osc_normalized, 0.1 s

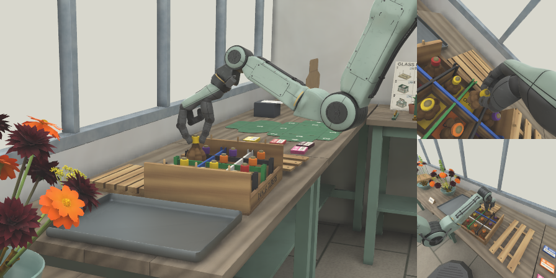R 540 -355 137, -1 0 -100, 94 -33 -1, 15, tips 20 38 148, 31 72 150, 8 72 150, -13 51 68. Base. Camera 776 1284 467, -16 -97 -20, -99 16 1

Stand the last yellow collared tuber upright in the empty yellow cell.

[-0.002, 0.001, -0.079, 0.000, 0.000, 0.000, 1.00, 0.000, 0.000, 0.000, 0.000, 0.000, 0.000, 0.000, 0.000, 0.000, 0.000, 0.000, 0.000, 0.000, 0.000, 0.000]
